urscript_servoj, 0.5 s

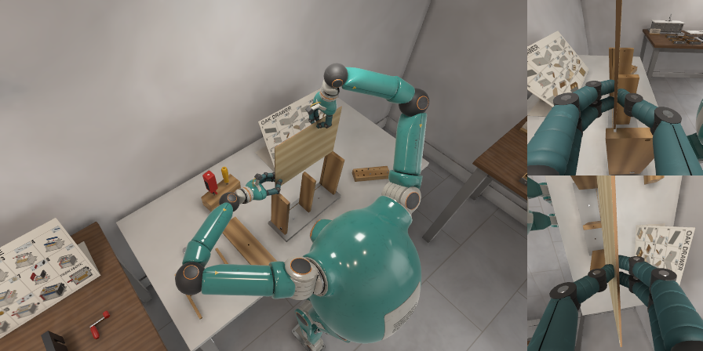R joints 161 65 -100 88 -48 103 -125, 406 -151 531, 16 1 -99, 99 0 16, 0, tips 0 -7 144, 12 6 146, -12 6 146. L joints 92 82 -73 123 -15 28 -166, 407 30 334, 2 -96 -28, -100 -1 -3, 0, tips 0 8 144, 12 -6 146, -12 -5 145. Torso joints 452. Base. Camera -181 536 1403, 48 -36 -80, -61 -79 -2
servoj([2.8039, 1.1342, -1.7381, 1.5284, -0.8429, 1.7914, -2.1794]) # right
rq_move(255) # right
set_thumb([0.000, -0.007, 0.144]) # right
set_index([0.012, 0.006, 0.146]) # right
set_middle([-0.012, 0.006, 0.146]) # right
servoj([1.6098, 1.4369, -1.2676, 2.1431, -0.2540, 0.4968, -2.9010]) # left
rq_move(255) # left
set_thumb([0.000, 0.008, 0.144]) # left
set_index([0.012, -0.006, 0.146]) # left
set_middle([-0.012, -0.005, 0.145]) # left
set_torso([0.452])
set_base([0.000, 0.000, 0.0000])

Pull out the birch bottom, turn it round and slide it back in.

servoj([2.7998, 1.1496, -1.7348, 1.5625, -0.8476, 1.7746, -2.1651]) # right
set_thumb([0.000, 0.027, 0.119]) # right
set_index([0.012, -0.031, 0.119]) # right
set_middle([-0.012, -0.027, 0.124]) # right
servoj([1.5486, 1.4276, -1.2148, 2.1444, -0.3035, 0.4997, -2.8769]) # left
set_thumb([0.000, -0.029, 0.114]) # left
set_index([0.012, 0.026, 0.124]) # left
set_middle([-0.012, 0.025, 0.125]) # left
